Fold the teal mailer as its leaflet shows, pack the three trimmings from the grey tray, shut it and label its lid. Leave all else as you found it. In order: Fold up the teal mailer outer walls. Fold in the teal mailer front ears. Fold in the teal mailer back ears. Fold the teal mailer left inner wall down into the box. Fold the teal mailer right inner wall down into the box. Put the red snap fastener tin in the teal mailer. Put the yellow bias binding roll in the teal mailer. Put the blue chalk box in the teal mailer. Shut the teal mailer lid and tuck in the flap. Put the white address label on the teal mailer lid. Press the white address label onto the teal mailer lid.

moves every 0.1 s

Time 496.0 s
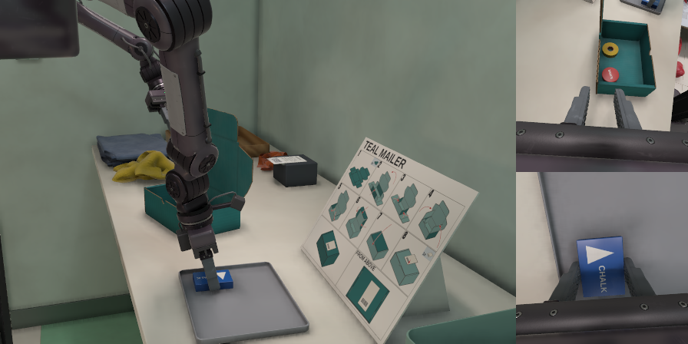C516 R480632503521598505524500403055e471500455 L444582644543567440419499442031e350491668

R499483499
R500466500
R499453500
R499450500
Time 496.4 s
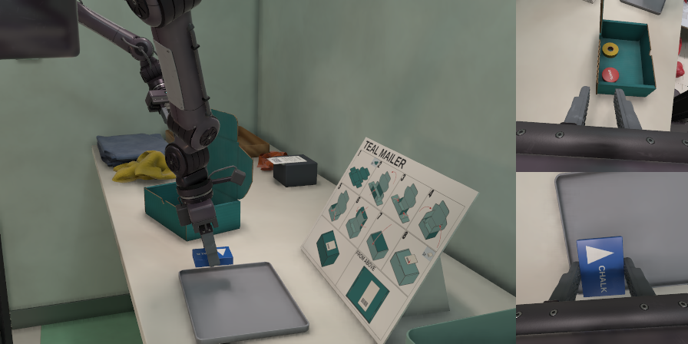C516 R480616503520598505524500403055e468491449 L444582644543567440419499442031e350491668

R499469499
R499490499
R500499500
hold
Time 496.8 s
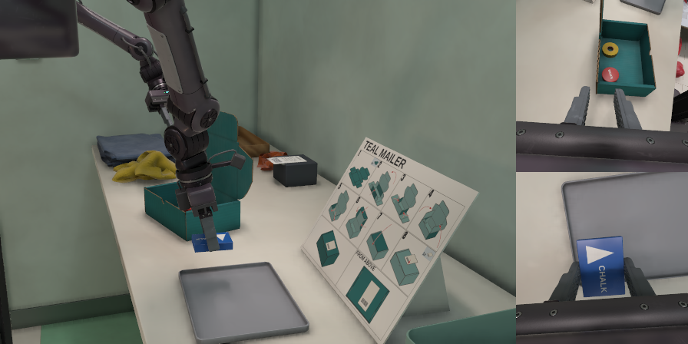C516 R480611503520598505524500403055e465486446 L444582644543567440419499442031e350491668

R499499504
R495497525500496500500
R491495549500492500500
R490494560500491500500e525527532
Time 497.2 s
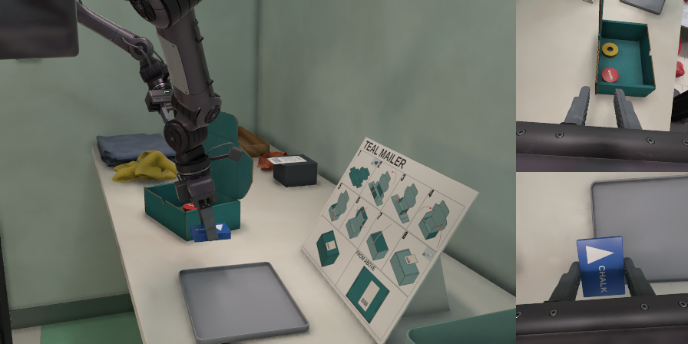C516 R478610517520598506531500405055e469491451 L443581644543567440419500442031e350491668

R491494562500491500500e526527538
R492494560500491500500e524526543
R491494559500491500500
R490494559500491500500
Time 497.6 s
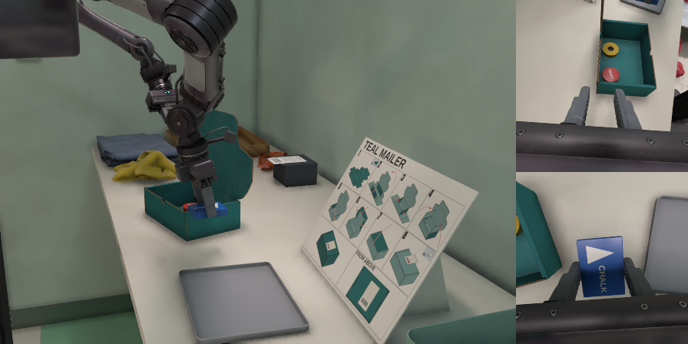C516 R474607544519598509544500410055e479503469 L444582644543567440419499442031e350491668

R489494559500492500500
R484496557500493500500e511520556
R478498556500493500500e506519558
R472500552500494500500e499520557
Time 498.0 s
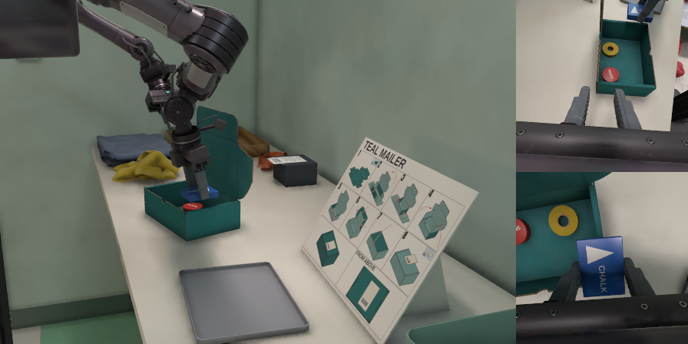C516 R465606569517598511554500416055e483512493 L443582644543567440419499442031e350491668

R467503550501496500500e492520556
R467509547501496500500e487518554
R471518542500496500500e484517548
R484535529e483516533
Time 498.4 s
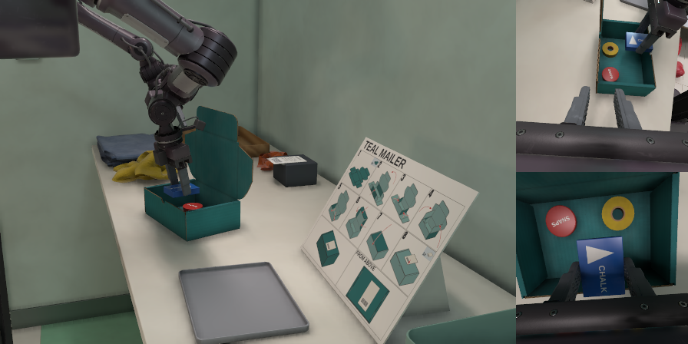C516 R452613589517598511558499419055e477521516 L443582644543567439419499442031e350491668

R499548515501499500500e485514518
R506543505e490510508
R506530500e493507505
R503518498
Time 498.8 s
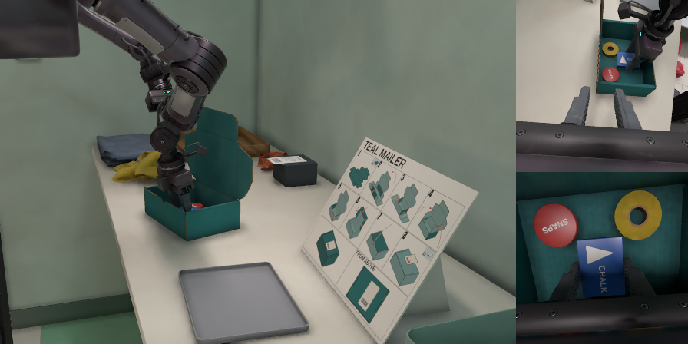C516 R453630592517598512559500419055e472525522 L444582644543567440419499442031e350491668

R500511498500500500513
hold
R500500499
hold
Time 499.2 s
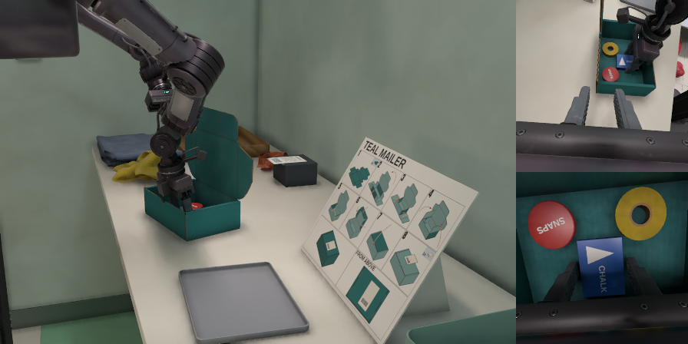C516 R453632592517598512559500419068e471526522 L443582644543567440419499442031e350491668

hold
hold
R499496498
R496481497
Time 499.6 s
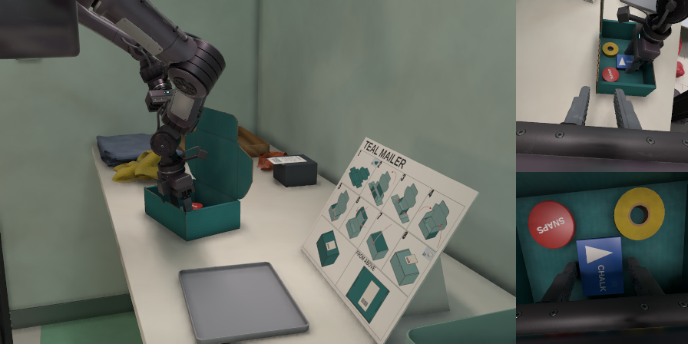C516 R453630592517598512559500419068e471526522 L443582644543567439419499442031e350491668

R493463494 L502498496
R493449490501499499500e514486488 L513496483499500500500
R497446484502497499500e517482484 L525496470499500501492
R512460469504492499500 L528500463
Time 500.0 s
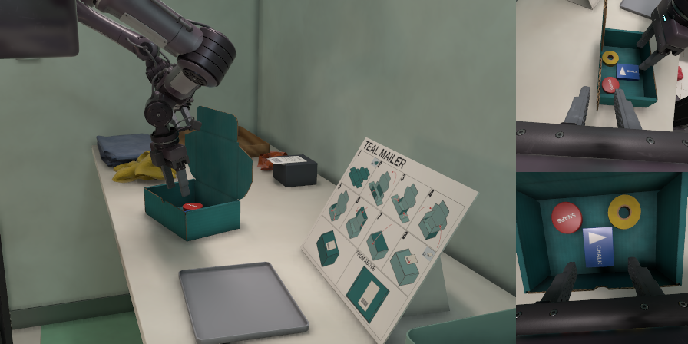C516 R451609587517597515562502421068e477521516 L451581636542567439419498442031e354492668

R527479455505487499496 L526506463500500500484
R534490449507484499500 L521511467
R535493449508482499500 L515512475501499500468
R531492454510477499496e493460426 L507507487
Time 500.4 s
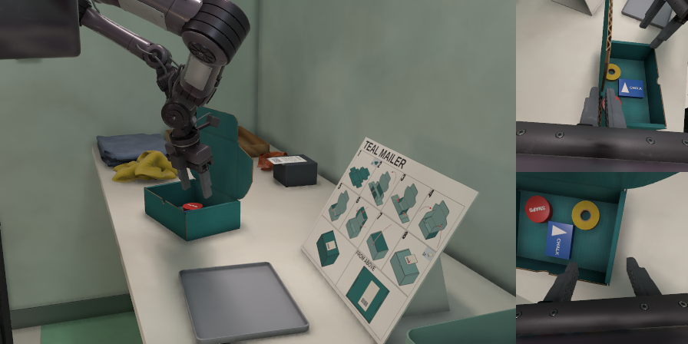C516 R467605565512595529580508440061e483507484 L460586624543567439419498441003e363498665

R527488461513472498496e485461435 L500502496
R524485468514470497496
R522484474515469497496
R524485482515468497496
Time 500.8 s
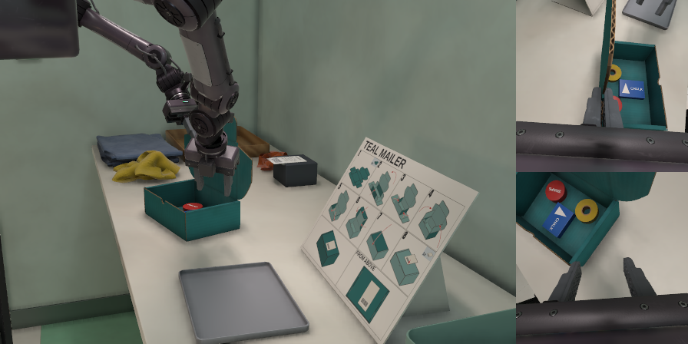C516 R478598552496586551598514484053e476492459 L460586624543567440419499441002e364499665

R526486490514468498496
R531487503514468498497
R536486516514469498500
R539487525513470498500e529507545
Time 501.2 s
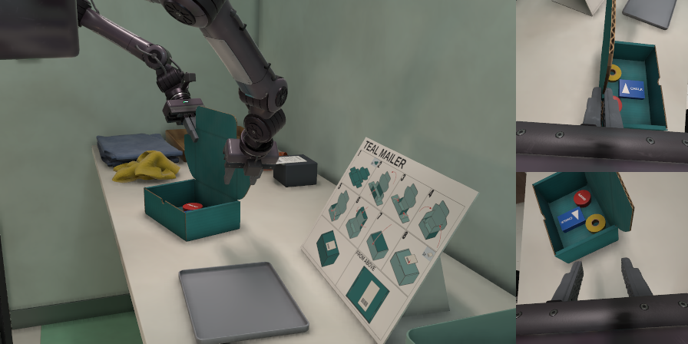C516 R494593555471574561594509534050e478491462 L460586624543567439419499441002e364499665

R541489532512473498500
R541492540509480498500
R535497543506488499500
R520499527503495499500
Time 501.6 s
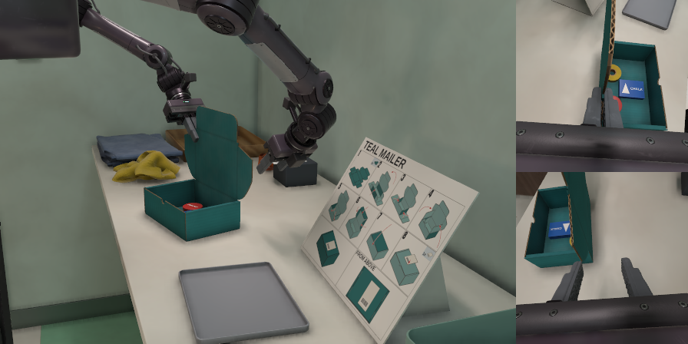C516 R510591573455566560581502559050e488495488 L460586624543567439419498441002e364498665

R505499508
hold
R499499498500500500500
hold
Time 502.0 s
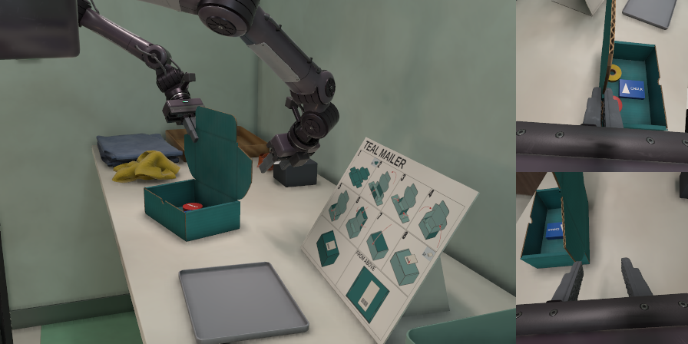C516 R510591573455566560581502559050e489496491 L460586624543567440419499441002e363498665

hold
hold
hold
R489498507500500499500
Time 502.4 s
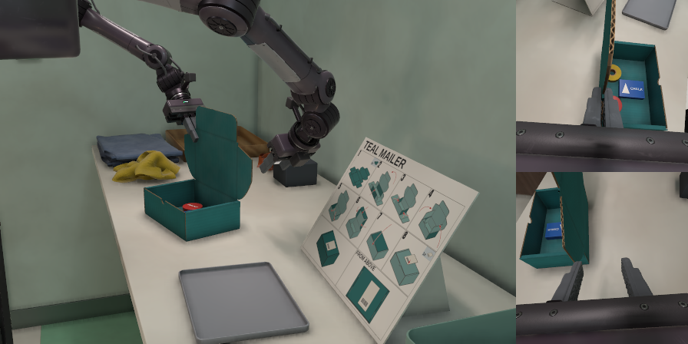C516 R510591573456567560581501559050e489496492 L460586624543567439419498441002e363498665

R479498513501500498500
R472499508
R469499498
R467499498
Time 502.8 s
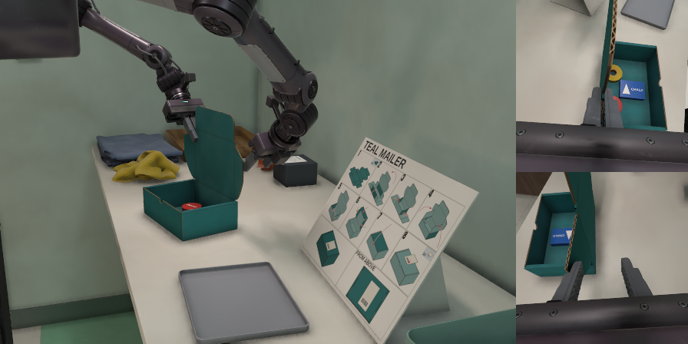C516 R498590575457567560581500559050e487496485 L460586624542567439418498442002e364498665

R468499504
R469499512
R472499519e501502506
R478499524 L500501500500499500500
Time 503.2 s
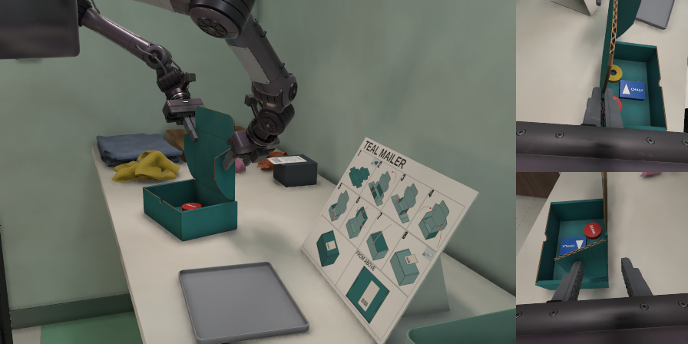C516 R486590580456567560581500559050e487496482 L460586624542567439419498442002e364498665

R484500526500500500460
R490502524500500500460
R496504521500500500460
R498504513
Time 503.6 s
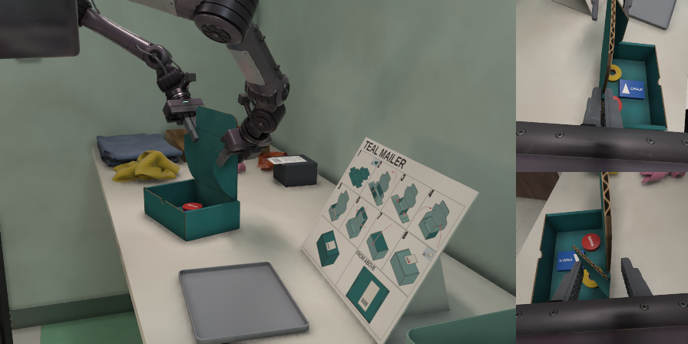C516 R483592590456567560580500559042e487499489 L460586624543567439419498441002e364498665

R498503506
R500501502500501500465
hold
hold
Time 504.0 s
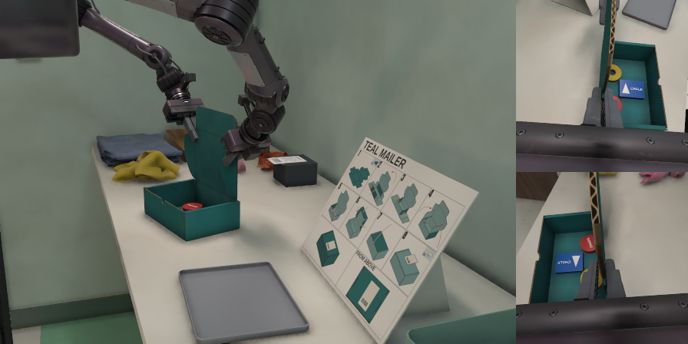C516 R483592591456567560581501559009e487500491 L460586624543567439419499441002e364498665

hold
hold
R500500500501501499500
hold
hold
L499501500499500500513
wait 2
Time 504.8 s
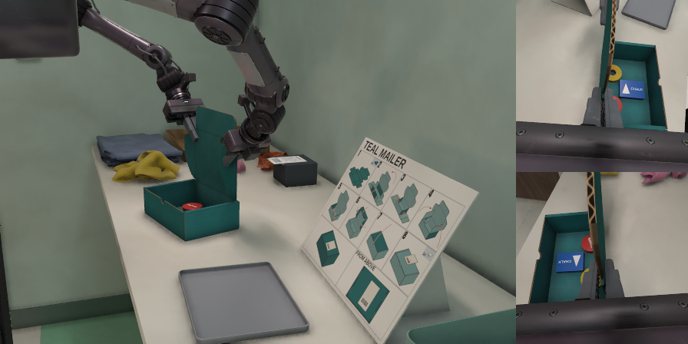C516 R482592591455567560580501560008e487500491 L460586624543567439419499442002e364498665

hold
hold
hold
L495493503500500499505
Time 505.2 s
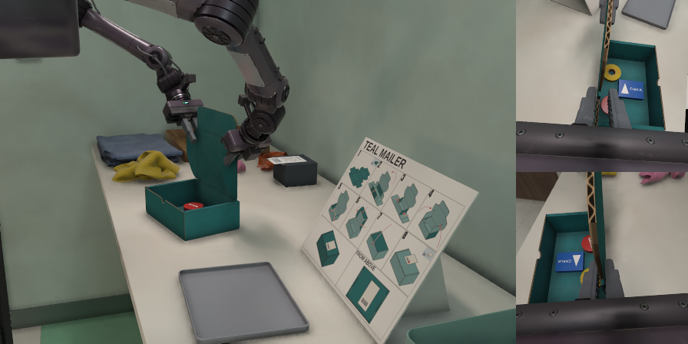C516 R483592591456567560581500559007e487500491 L460586624543567439419498442015e364499665

L487484511501500499500
L484478520501499499500
L484478527
L489487531500500499480e494487504
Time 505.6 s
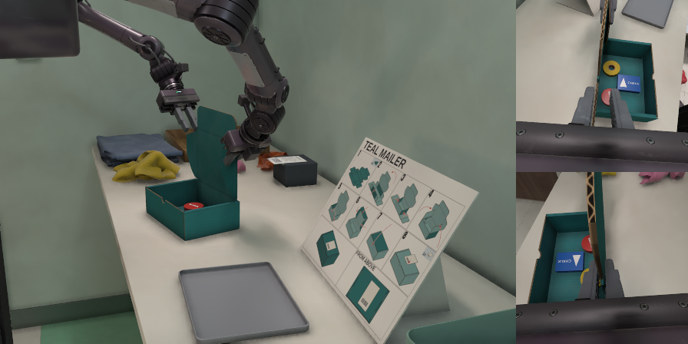C516 R483592591456567560581500559007e487500491 L454578632544567440419500441020e355493667

L498502532e508495501
L500517524
L493530509
R499500500 L484528494
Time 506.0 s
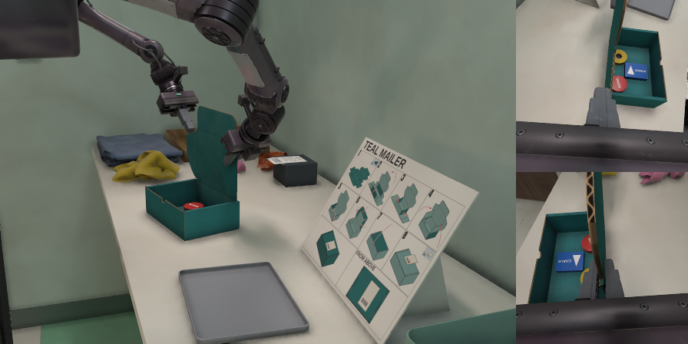C516 R483592591456567560581500559007e487500490 L452585642544566440419500441000e357494667

L480515482
L481505475
L487501470
L495500469
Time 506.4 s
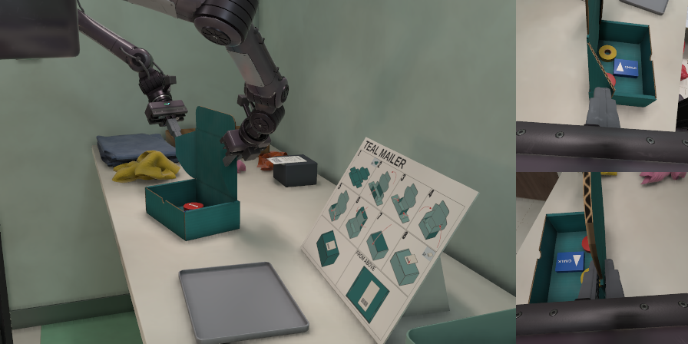C516 R483592591456567560580499559007e487500491 L445589633544567440419500441000e351496667

L504500469
R495501497504501494500 L503503471504501494500
R487503491511501484500 L494508475511501484500
R480506486516501476500 L483514479516500477500e473508497
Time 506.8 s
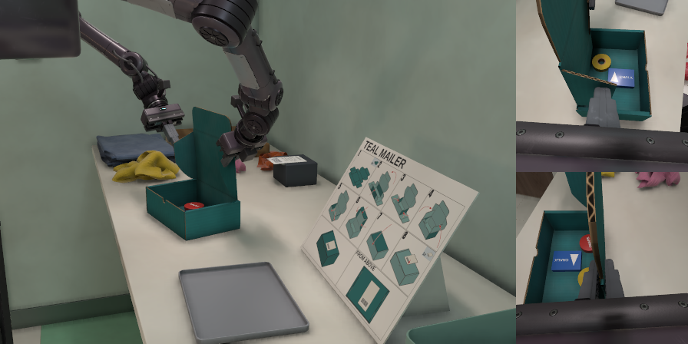C516 R481593590463566566580486559007e486500484 L445591621551566445420514442000e348499666

R478509484518501474500 L479516482518500474500e474511495
R479512486518500474500 L482518486518499473500e481516493
R481514488517500475500 L485522489517499473500
R483516489517500475500 L487525492517500474500
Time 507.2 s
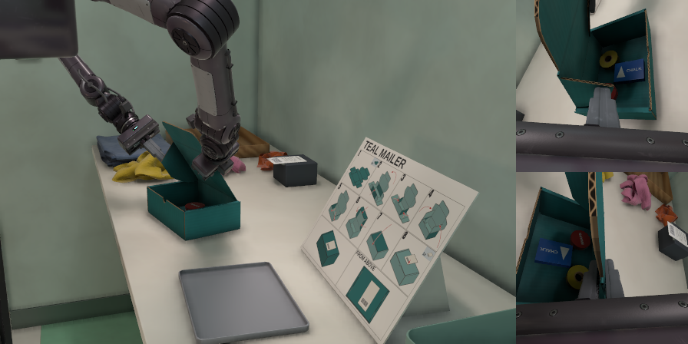C516 R472597583488554583566441548007e479505472 L437599614575554462434558452000e339506663

R484519489517500475500e487528502 L489528493518500474500
R488516491513500481500 L492521494514500480500
R493508495506500491500 L495510496507500490500
hold
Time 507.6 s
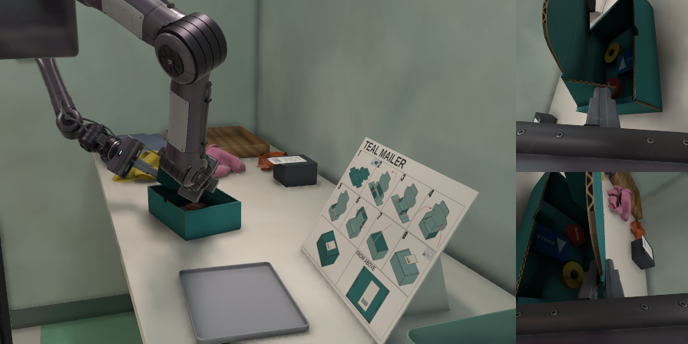C516 R468602580500538592546418534007e475514472 L434608612588539472453582466000e339518657

hold
hold
L500496508500502500500
L499490516500504500500
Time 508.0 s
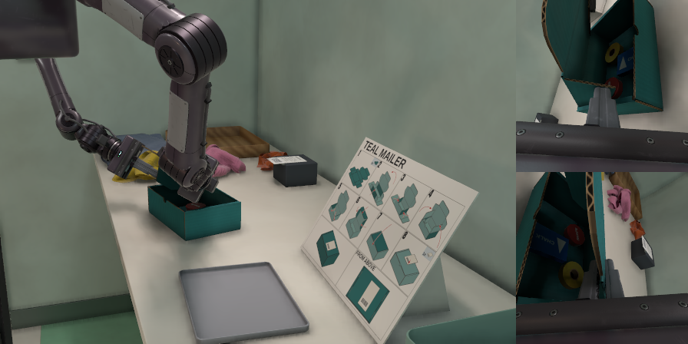C516 R468602580500538592546418534007e475514472 L434607613588539471453582467000e339517657

L498471514500503500500
L497453504501500501500
L499452486503494505500
L502460468506489509500e494487504
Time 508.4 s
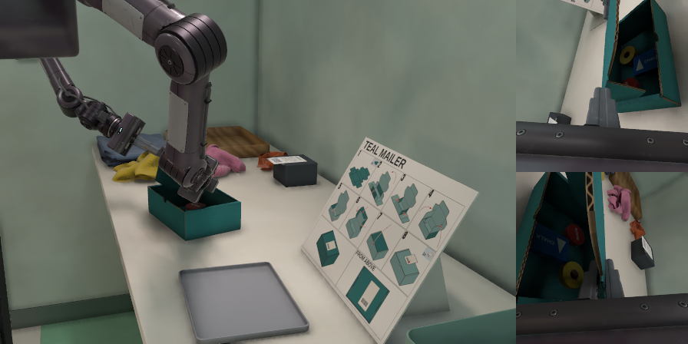C516 R468602580500538592546418534007e475514472 L434591614586542473450581468000e332505661

L506472456507486511500e513509499
L510482450507485511500e529531492
L515491448506486511500e543546482
L519496449506488509500e552553471
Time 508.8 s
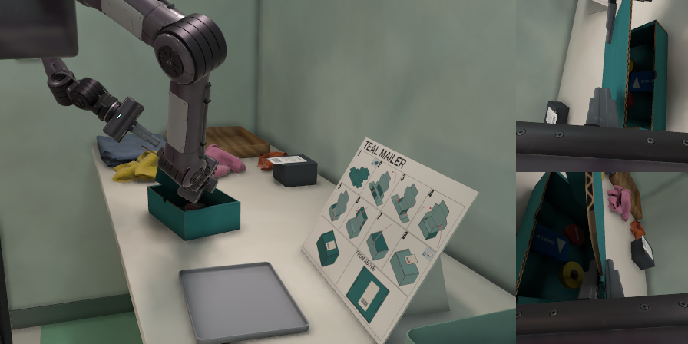C516 R468602580500538592546418534007e475514472 L439582594581558496444575464000e343516658

L522500450505490507500e557552459
L521503452504492507500e557544453
L506509465502495504500e537527464
L491517481
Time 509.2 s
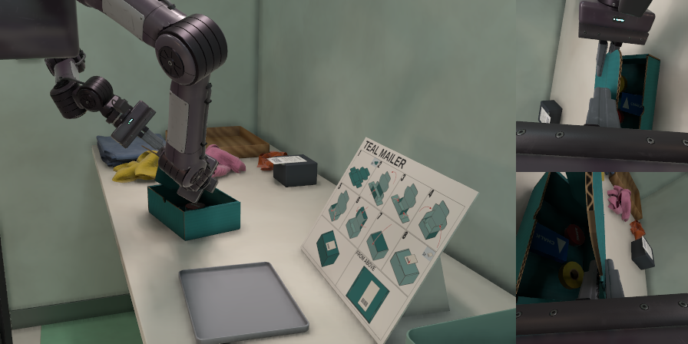C516 R468602580500538592547418534007e475514472 L447584574575566508442572462000e365535641

L486524493
L488528496
L494531500
L501531503
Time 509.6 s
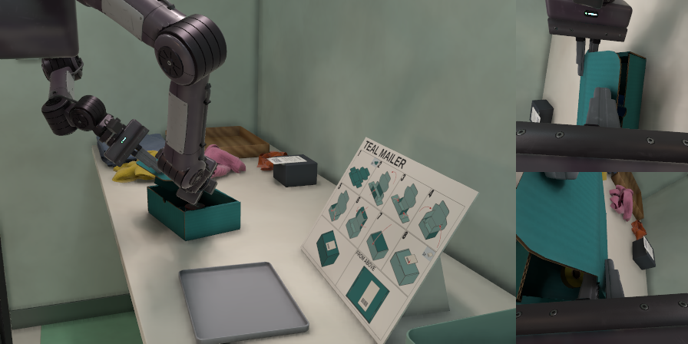C516 R467604579500539592545418535007e475514472 L444595572576565509443572461000e363538637

L506528506
L509524508
L510519509
L510514509e503497503
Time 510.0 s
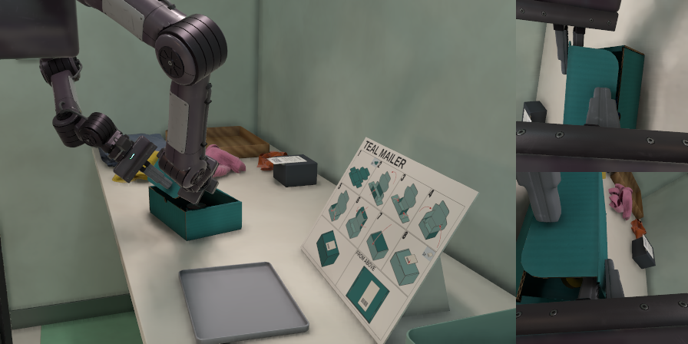C516 R468603580501539592546418534007e475514473 L449604575576565509443572461000e362539636

R497498500502500499500 L506512507
R496500499503500497500 L503510505500500501500
R495503498504499496500 L501510504
R494505498505499494500 L500510503
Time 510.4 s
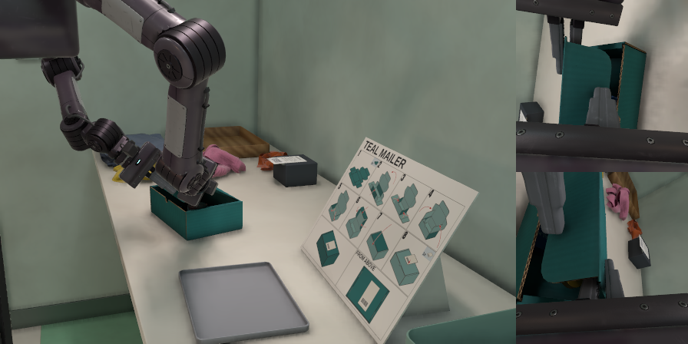C516 R468604580503536593542415531007e474516473 L451608576575565509442572461000e363539636

R493507497506499492500 L499509503
R492508497507499491500 L499507502
R492510496506499490500 L497505501
R492511496505499491500 L496501500
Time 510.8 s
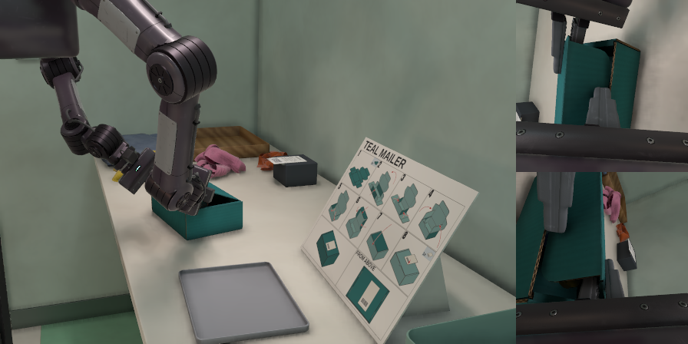C516 R467607579507525596530407522007e470523476 L450612576575566509441571462000e363540635

R493508497503499494500 L498499500
hold
hold
L497481502500503499500
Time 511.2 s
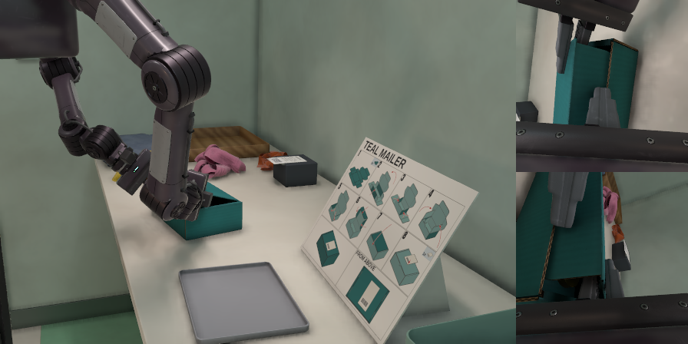C516 R466608579509522597525405519007e468526477 L449612576575566509441571461000e363540635

L493466504500506500500
R496502498 L493467510497505504500
L500474517495502507500
L513491525495500509500
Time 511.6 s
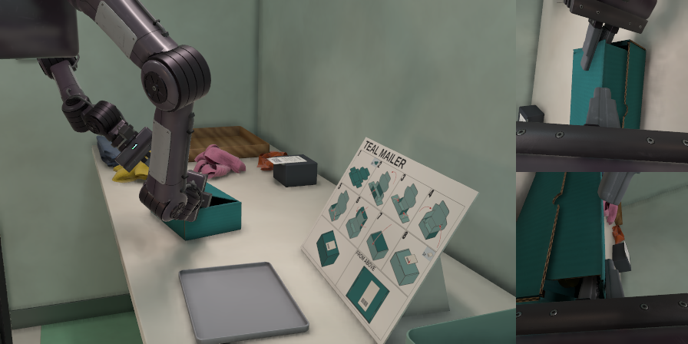C516 R466608579508522597525405519007e468526477 L448599580571570502435566462000e357533645

R498502499500500500521 L523507530495500509500
L516510522497500506500
L504504508
L499500500
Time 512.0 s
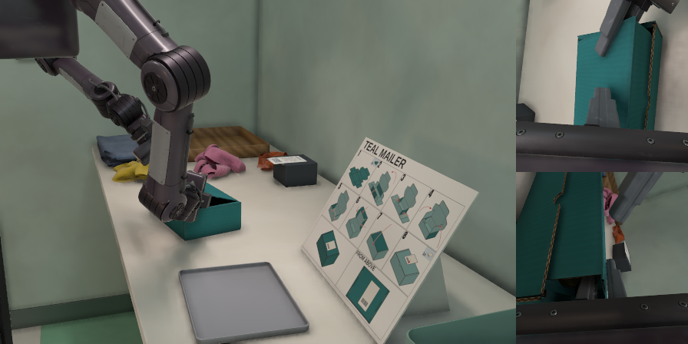C516 R466609578508522597525405520019e468527477 L454602589565576498430559459000e355531647

hold
hold
R499499499
R499501496
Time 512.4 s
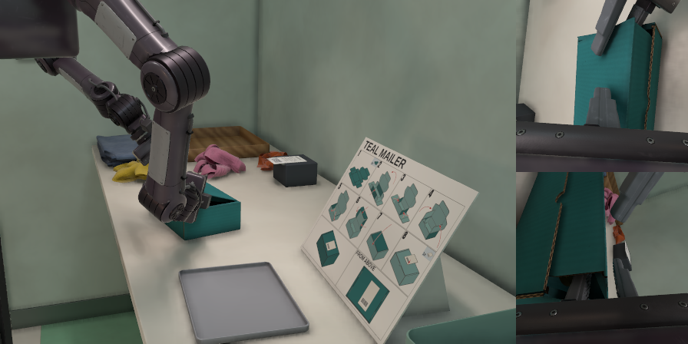C516 R465609578508522597525405519028e468527477 L454602589565576498430559459000e355531647

R500502491
R501500482
R503498472
R506492466
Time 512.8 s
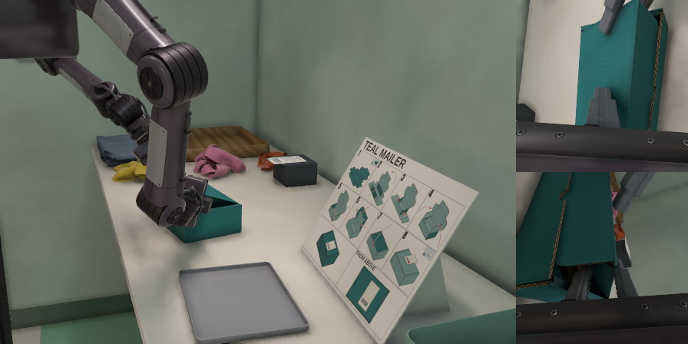C516 R467609569508522597525405520028e467525473 L454602589565576498430559459000e355531647

R509486463e505480480 L499500499
R517476465e508472479 L497507499e503500500
R525467469 L495516498
R525459470 L494522498
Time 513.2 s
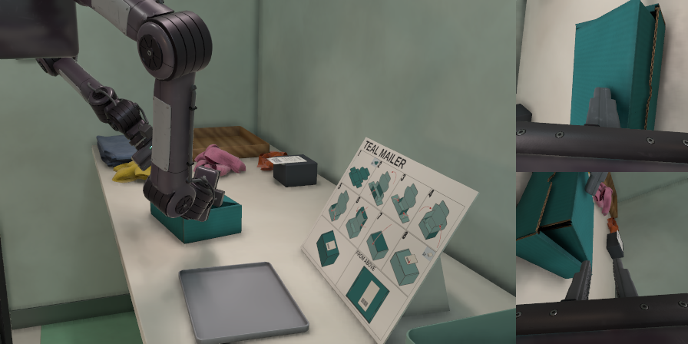C516 R477597554508522597525405520028e470512463 L453606588565576498430559459000e356531647

R520454470 L494523498
R510468480 L495519499
R502488493 L496516500
L497510500
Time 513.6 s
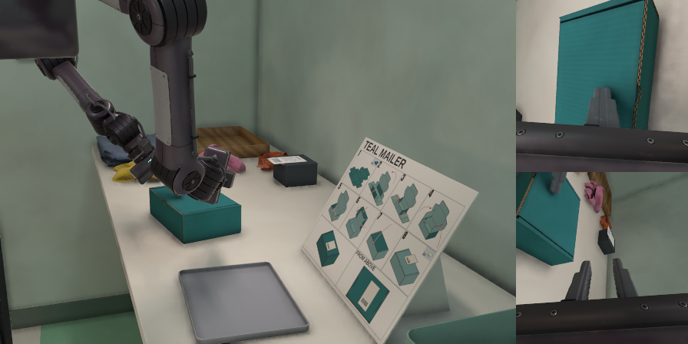C516 R481586547508522597525405520028e469499453 L452614587565576498430559459000e357534644

L498502501
L498485501
L498467503500500500530
L493456516502498498500
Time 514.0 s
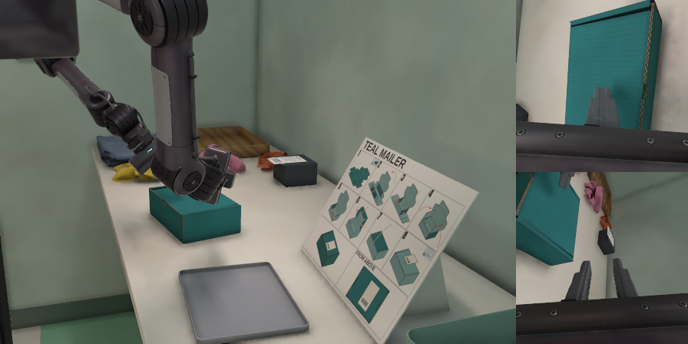C516 R481586547508522597525405519028e469499453 L452605588565576499431559459000e355532646

L485456533505496496500e480475524
L483467548506495494500e475470525
L485480558506496494500
L486489562506496494500
